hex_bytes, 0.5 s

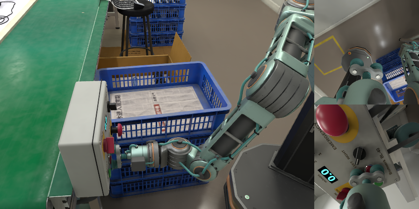R -116 536 409, -100 0 -9, 3 96 -27, 40. L 355 356 297, 0 100 0, -82 0 58, 40. Camera 1296, 2 65 76, 100 -3 0

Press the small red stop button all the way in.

7FA7FD9038008008000007FE7FC801800800800000
